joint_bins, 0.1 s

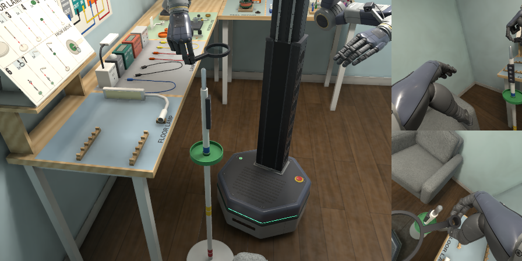R joints 41 44 -61 99 45 -86 8, 491 -122 1159, -17 4 -99, 87 48 -13, 21, tips 16 26 124, 24 62 125, 7 63 125, -10 38 59, -22 42 51. L joints 5 -22 61 111 91 -92 -56, 287 307 1149, 40 -50 -77, -86 9 -50, 96, tips 15 12 123, 21 -106 124, 4 -106 125, -13 -107 122, -28 -104 102. Torso joints 833. Base. Camera 1308 442 1604, -66 -45 -60, -53 84 -5

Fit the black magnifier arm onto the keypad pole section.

125 126 127 130 123 130 133 17 128 128 128 128 128 128 128 128 128 128 128 128 128 128 128 128 128 128 128 128 128 128 255 128 128 128 128 128 128 128 128 128 128 128 128 128 128 128 128 128 128 128
